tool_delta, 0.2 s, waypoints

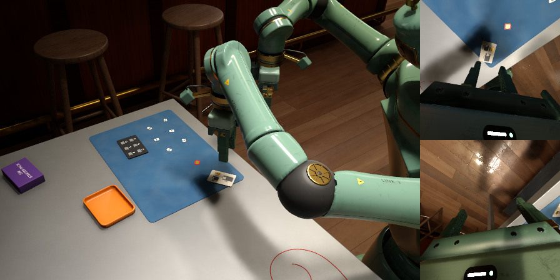R 147 567 905, 0 100 0, -12 0 -99, 110. L 39 562 706, 2 100 -1, 35 1 94, 40. Camera 645, 0 60 80, 100 0 0

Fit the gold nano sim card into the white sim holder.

R500500500 L500500461500500500500
